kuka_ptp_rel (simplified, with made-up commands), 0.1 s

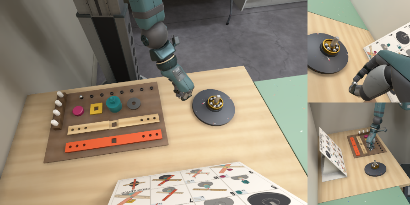R joints -47 61 100 -18 0, 441 436 103, 0 0 -100, 68 73 0, 2, tips 15 35 124, 16 59 125, 6 44 63. Torso joints 820. Base. Camera 774 392 605, -51 -9 -86, -9 99 -5

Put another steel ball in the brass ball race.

PTP_REL {A1 -1.20, A2 1.98, A3 -4.62, A4 2.44, A5 -0.36}
GRIP(0.0)
